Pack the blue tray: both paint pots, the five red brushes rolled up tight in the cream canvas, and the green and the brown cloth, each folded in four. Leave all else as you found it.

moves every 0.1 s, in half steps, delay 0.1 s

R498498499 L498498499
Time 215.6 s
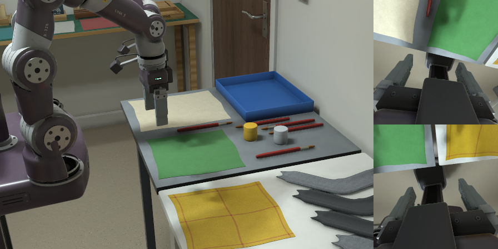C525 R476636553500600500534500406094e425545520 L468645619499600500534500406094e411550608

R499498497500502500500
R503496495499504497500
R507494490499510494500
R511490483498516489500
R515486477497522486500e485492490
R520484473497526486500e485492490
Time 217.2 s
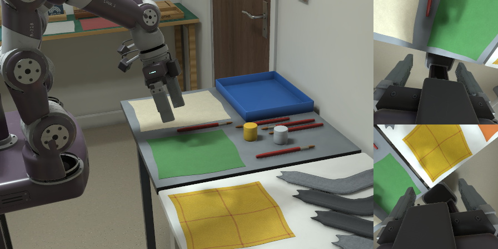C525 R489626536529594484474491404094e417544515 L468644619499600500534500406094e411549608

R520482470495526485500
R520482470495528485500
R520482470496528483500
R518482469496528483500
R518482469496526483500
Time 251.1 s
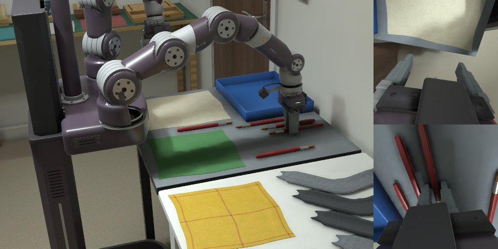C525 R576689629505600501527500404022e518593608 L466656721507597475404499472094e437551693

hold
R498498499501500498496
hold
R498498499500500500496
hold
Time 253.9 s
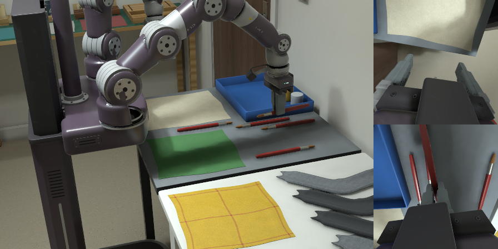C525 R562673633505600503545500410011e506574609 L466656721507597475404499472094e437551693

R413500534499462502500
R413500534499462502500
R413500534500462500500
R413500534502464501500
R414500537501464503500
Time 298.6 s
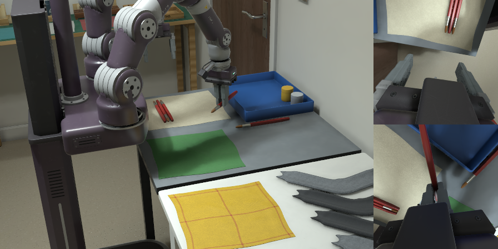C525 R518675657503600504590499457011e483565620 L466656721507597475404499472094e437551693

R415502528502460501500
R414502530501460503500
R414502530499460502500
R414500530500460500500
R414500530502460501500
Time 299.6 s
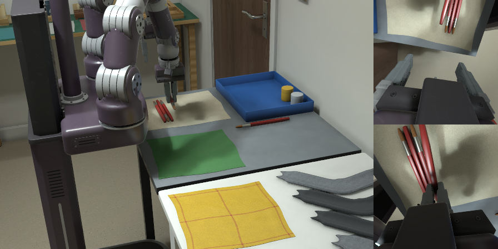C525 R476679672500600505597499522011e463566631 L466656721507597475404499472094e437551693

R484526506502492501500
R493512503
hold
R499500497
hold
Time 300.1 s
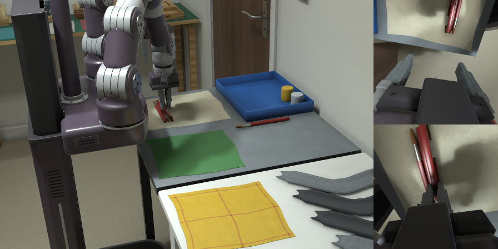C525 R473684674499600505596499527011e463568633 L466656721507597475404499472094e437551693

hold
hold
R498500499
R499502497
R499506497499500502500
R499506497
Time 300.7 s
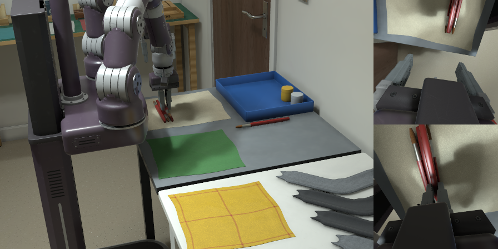C525 R473685673498600505596500527011e463569633 L466656721507597475404500472094e437551693

R499506497
hold
R499502497
hold
hold
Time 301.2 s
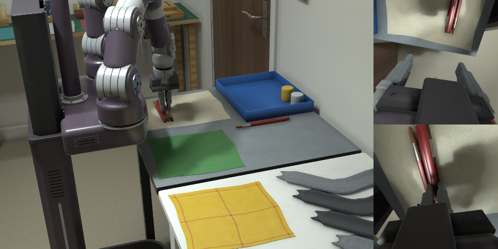C525 R473685673498600505596500527011e463569634 L466656721507597475404500472094e437551693

R499498497
hold
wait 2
R500500500500500500505
hold
R501500498
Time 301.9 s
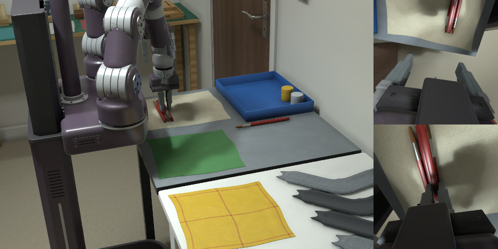C525 R473686673498600505596501527016e464569634 L466656721507597475404500472094e437551693

hold
hold
hold
hold
hold
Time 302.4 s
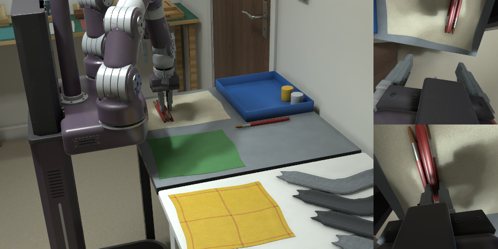C525 R473686673498600505596501527016e464569634 L466656721507597475404499472094e437551693

hold
hold
R499488497
R499474497
R502456497
R506448494500502500500
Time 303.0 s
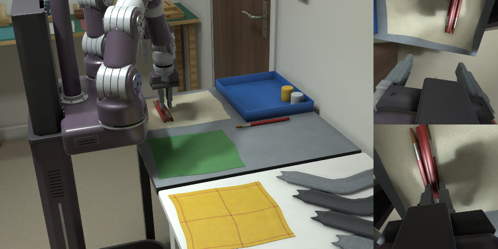C525 R474681673498600505596500527016e463566631 L466656721507597475404499472094e437551693

R524456489500514500500
R544472481500528500500
R557488475498534499500
R564494475498536499500
R565498473500538500500
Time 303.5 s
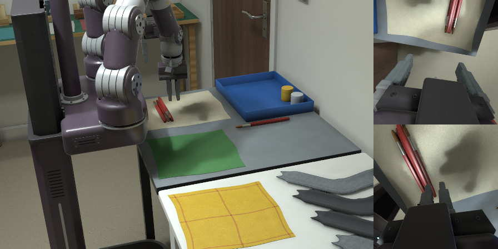C525 R485674669499600505600500505016e468562625 L466656721507597475404500472094e437551693

R566498472500538500503
R566500472499538497500
R565500473499538497500
R565498473500538500500
R565498473500538500500
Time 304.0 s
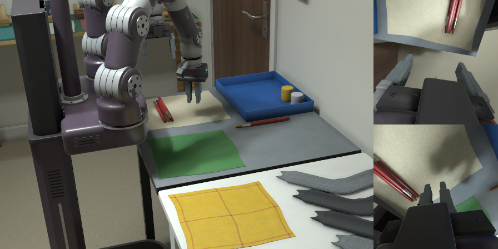C525 R502674662501600505596501470019e476563622 L466656721507597475404500472094e437551693

R565498473499538497500
R565498473499538497500
R565498473501538498500
R564498472500538500500
R564498472498538499500
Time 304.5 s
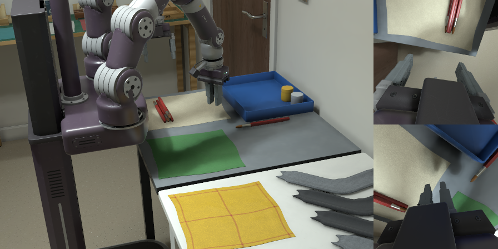C525 R519674655502600504580501440019e485565619 L466656721507597475404500472094e437551693

R565498473499538497500
R566498472499538497500
R566498472501538498500
R564498472500538500500
R564498472501538498500
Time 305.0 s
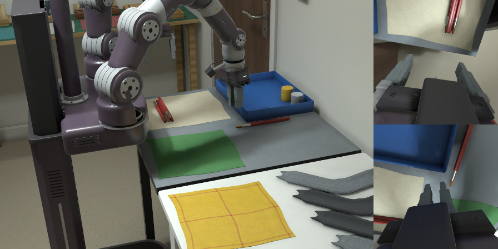C525 R537674648504600503554500416019e494569616 L466656721507597475404500472094e437551693

R564496472499538497500
R561498473499536497500
R550508478500530500500
R537518484500520500500
R520524491501510498500
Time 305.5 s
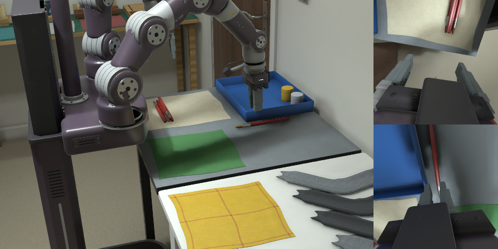C525 R551676643504600501528500404019e502575614 L466656721507597475404500472094e437551693

R505524496
R498514499
R498504499498500499500
hold
hold
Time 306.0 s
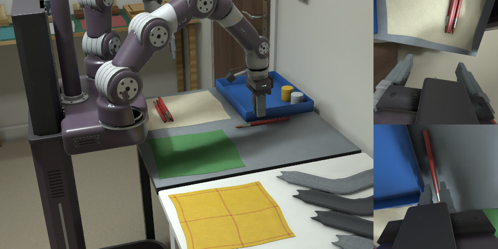C525 R552679642505600501527499404019e503577614 L466656721507597475404499472094e437551693

hold
hold
R497498498
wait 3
R498502499
R498506499
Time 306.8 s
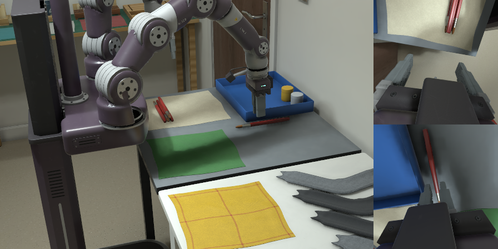C525 R552679642506600501527499404019e503577614 L466656721507597475404499472094e437551693

R498516499502500501500
R500524500
R499528497
R498526499
R498520499
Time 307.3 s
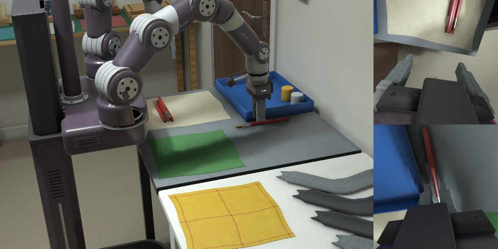C525 R552685642505600501527500404019e505581615 L466656721507597475404499472094e437551693

R498512499
hold
R498500499
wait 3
R499500497
R499502497
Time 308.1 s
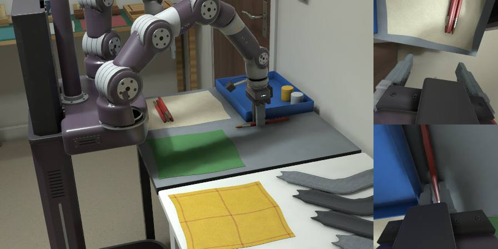C525 R551688643505600501527500404019e505582616 L466656721507597475404499472094e437551693

R499504497
R500504500
R500504500
R498504499
R499504497
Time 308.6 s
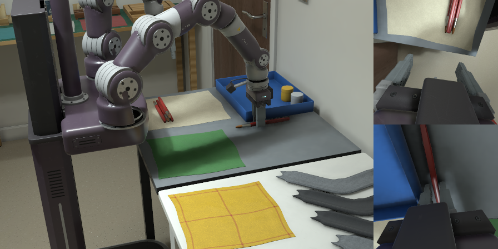C525 R552689643505600501527500404019e506583616 L466656721507597475404499472094e437551693

R498506496
R499498497
hold
hold
R497498498
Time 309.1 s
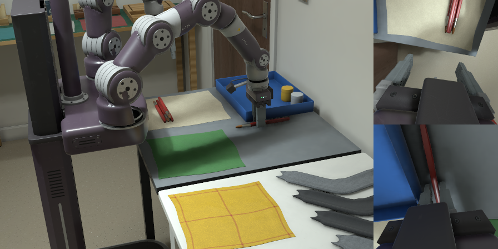C525 R552689643505600501527500404019e506583616 L466656721507597475404499472094e437551693

hold
hold
R498496499
hold
R499496497
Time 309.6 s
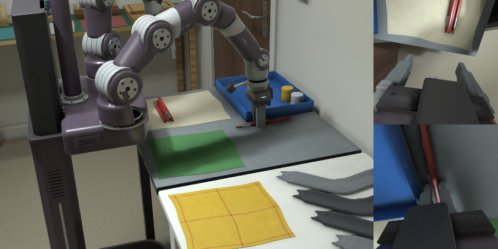C525 R552689643505600501527500404019e506582616 L466656721507597475404499472094e437551693

R499496497
hold
hold
R498498499500500500496
hold
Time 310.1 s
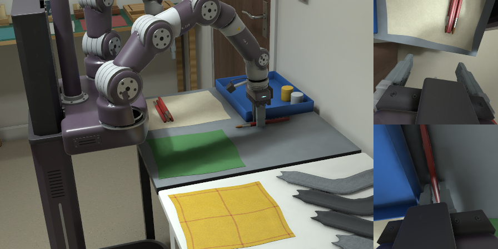C525 R552688643505600501527500404015e506582616 L466656721507597475404499472094e437551693

R498498499502500501496
hold
R499498497500500500497
hold
hold
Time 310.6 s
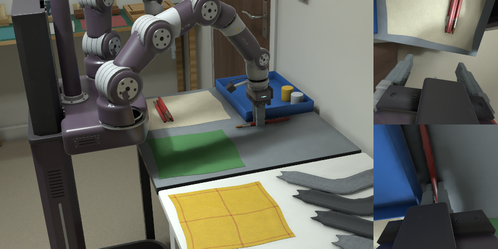C525 R552688643505600502527500404011e506582616 L466656721507597475404499472094e437551693

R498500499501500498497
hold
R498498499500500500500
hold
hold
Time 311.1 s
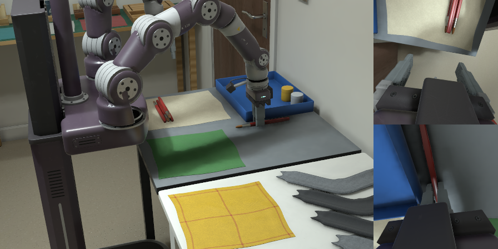C525 R552688643505600502527500404011e506582616 L466656721507597475404499472094e437551693

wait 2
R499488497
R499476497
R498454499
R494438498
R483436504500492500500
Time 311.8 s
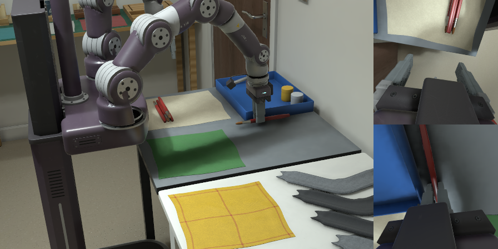C525 R552682643505600502527500404012e503577614 L466656721507597475404499472094e437551693

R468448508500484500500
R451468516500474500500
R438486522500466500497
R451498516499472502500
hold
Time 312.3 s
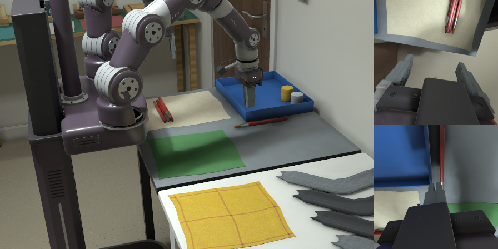C525 R541673647505600503546500411000e495569615 L466656721507597475404499472094e437551693

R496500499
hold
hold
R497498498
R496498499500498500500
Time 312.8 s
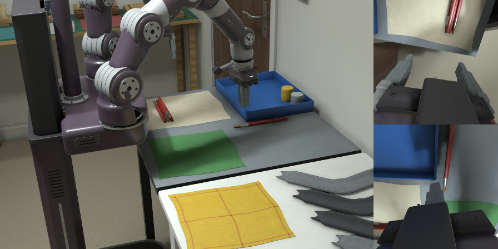C525 R540673647504600502548500412000e495569615 L466656721507597475404499472094e437551693

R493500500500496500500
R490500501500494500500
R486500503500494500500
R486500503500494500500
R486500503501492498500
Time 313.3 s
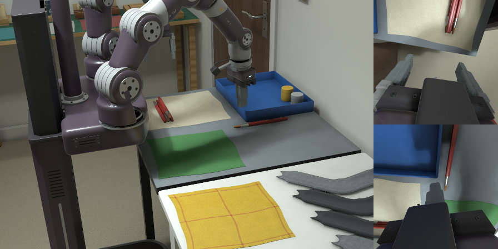C525 R537673648504600502552500414000e493569616 L466656721507597475404499472094e437551693

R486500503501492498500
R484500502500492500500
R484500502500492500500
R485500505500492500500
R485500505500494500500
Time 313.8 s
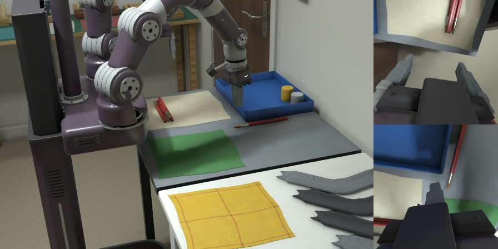C525 R534674649505600503558500418000e492568616 L466656721507597475404499472094e437551693

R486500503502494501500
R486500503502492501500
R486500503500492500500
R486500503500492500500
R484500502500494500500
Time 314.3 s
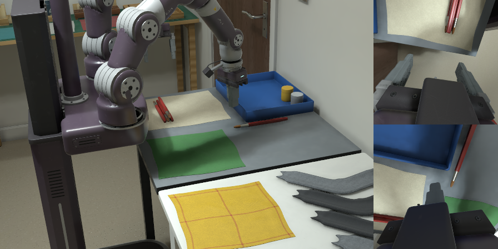C525 R531674651504600503563500422000e490568617 L466656721507597475404499472094e437551693

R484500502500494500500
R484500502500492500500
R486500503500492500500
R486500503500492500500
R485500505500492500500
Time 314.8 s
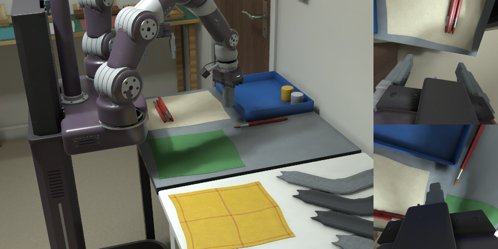C525 R527675652504600503568500427000e488567618 L466656721507597475404499472094e437551693

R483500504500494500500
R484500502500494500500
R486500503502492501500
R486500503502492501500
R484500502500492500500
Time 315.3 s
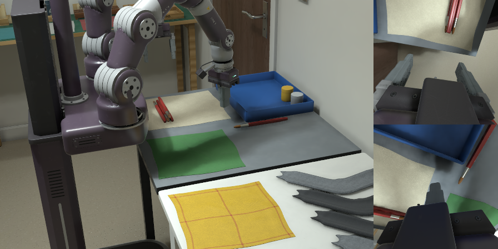C525 R524675654503600504573500431000e487567618 L466656721507597475404499472094e437551693

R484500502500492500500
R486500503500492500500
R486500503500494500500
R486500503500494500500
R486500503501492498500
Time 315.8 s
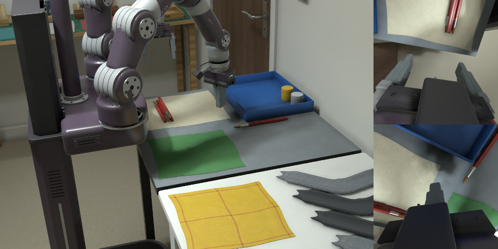C525 R520676655503600504577500436000e485566619 L466656721507597475404499472094e437551693

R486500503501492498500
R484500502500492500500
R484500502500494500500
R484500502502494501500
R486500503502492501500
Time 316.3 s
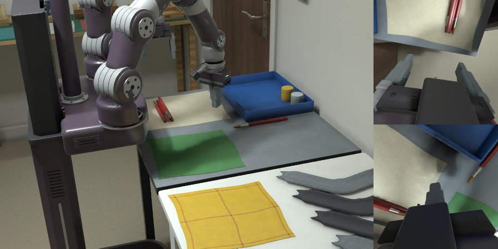C525 R517676656503600504581500441000e483566620 L466656721507597475404499472094e437551693

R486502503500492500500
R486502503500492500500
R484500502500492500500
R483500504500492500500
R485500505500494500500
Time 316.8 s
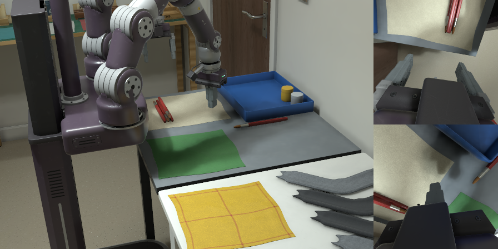C525 R513677657503600504585500447000e482566621 L466656721507597475404499472094e437551693

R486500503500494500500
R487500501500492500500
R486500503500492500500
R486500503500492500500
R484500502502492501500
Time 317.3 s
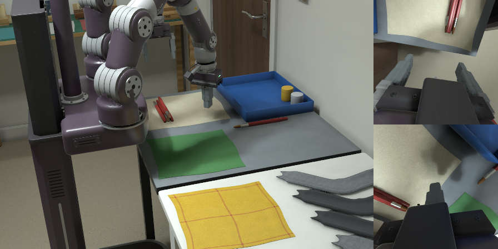C525 R510677659503600504588500453000e480566622 L466656721507597475404499472094e437551693

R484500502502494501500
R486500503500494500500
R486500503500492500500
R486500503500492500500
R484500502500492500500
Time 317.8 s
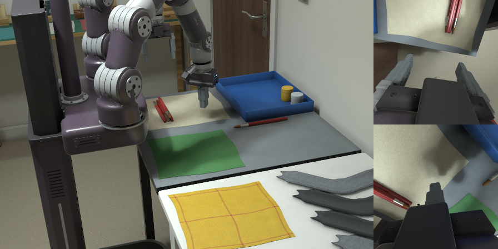C525 R506678660502600505591500459000e479565622 L466656721507597475404499472094e437551693

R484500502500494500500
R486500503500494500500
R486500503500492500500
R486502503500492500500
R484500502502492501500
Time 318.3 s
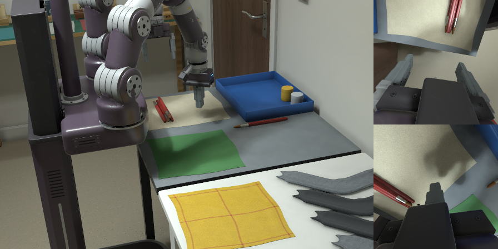C525 R503678661502600504594500465000e477565623 L466656721507597475404499472094e437551693

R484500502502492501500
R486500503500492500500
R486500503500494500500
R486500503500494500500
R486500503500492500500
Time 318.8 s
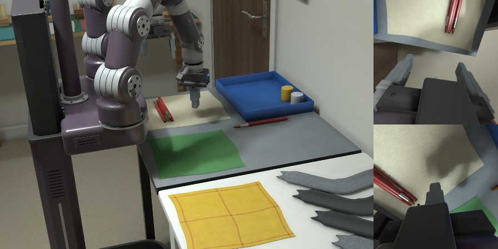C525 R499679662501600505596500471000e475565624 L466656721507597475404499472094e437551693

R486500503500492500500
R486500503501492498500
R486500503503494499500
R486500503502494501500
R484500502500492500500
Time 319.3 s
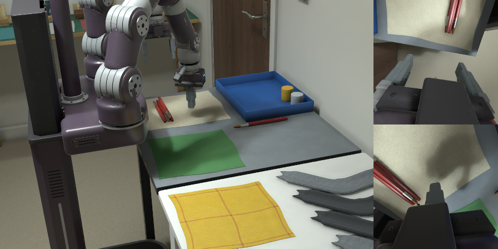C525 R496679664501600505598500478000e474565625 L466656721507597475404499472094e437551693

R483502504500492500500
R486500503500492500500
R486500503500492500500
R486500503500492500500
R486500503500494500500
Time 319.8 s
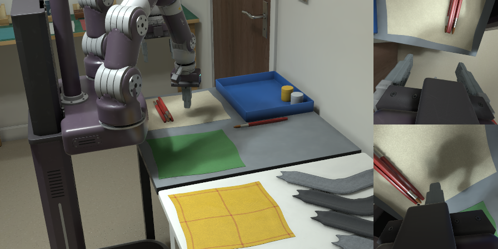C525 R492680665501600505599500485000e472565626 L466656721507597475404499472094e437551693

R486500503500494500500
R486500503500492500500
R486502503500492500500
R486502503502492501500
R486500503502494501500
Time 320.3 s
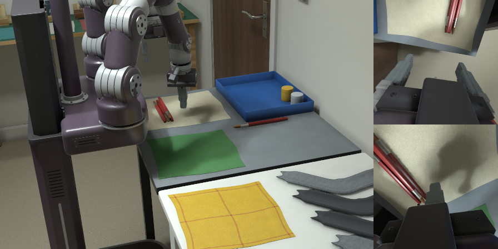C525 R489680666501600505600500492000e470566627 L466656721507597475404499472094e437551693

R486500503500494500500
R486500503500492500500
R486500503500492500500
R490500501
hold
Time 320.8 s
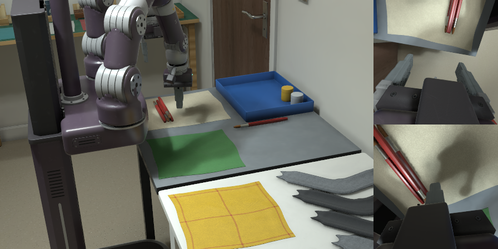C525 R485680668500600505600500498000e469566628 L466656721507597475404499472094e437551693

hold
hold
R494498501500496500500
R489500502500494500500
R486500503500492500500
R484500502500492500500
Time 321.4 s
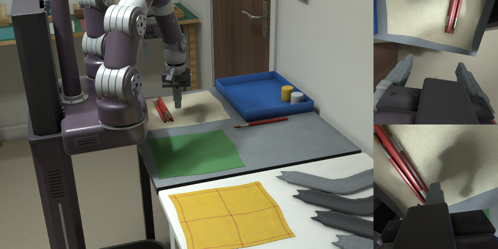C525 R484681668500600505600500501000e468566628 L466656721507597475404499472094e437551693

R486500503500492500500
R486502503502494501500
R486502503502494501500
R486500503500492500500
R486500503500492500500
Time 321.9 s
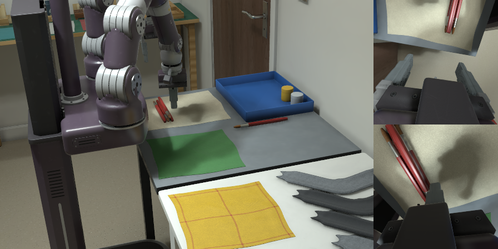C525 R480681669499600505600500507000e466566629 L466656721507597475404499472094e437551693

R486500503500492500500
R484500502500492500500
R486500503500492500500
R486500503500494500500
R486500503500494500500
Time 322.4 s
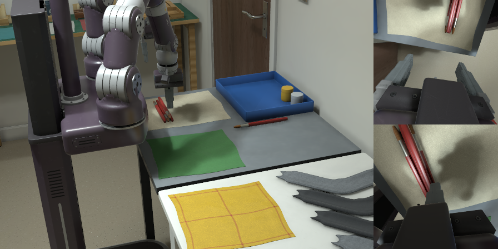C525 R477682671499600505599500515000e464567630 L466656721507597475404499472094e437551693

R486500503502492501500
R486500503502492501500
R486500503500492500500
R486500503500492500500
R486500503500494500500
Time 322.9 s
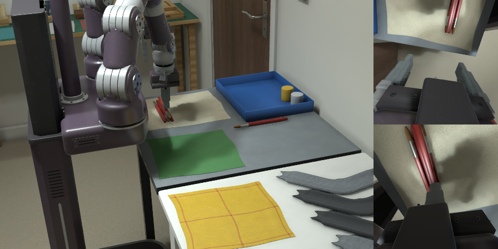C525 R473682672499600505598500521000e463567631 L466656721507597475404499472094e437551693

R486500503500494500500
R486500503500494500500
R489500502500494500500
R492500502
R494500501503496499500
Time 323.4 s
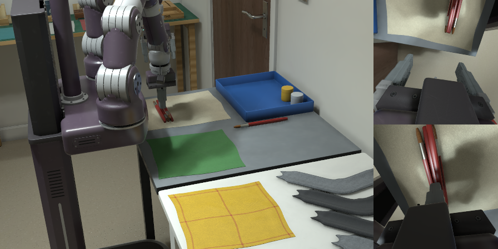C525 R470682673499600504596500527000e461567632 L466656721507597475404499472094e437551693

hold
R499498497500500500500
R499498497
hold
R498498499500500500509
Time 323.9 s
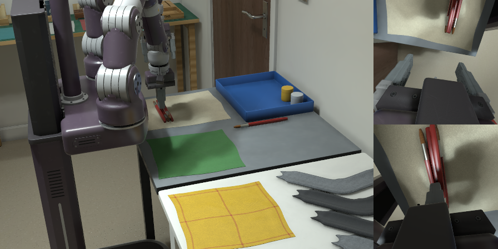C525 R470683673499600505596500527000e461567632 L466656721507597475404499472094e437551693

R499488497
R501478498500500500522
R508466495500504500500
R518460490500510500500
R539470485500520500500
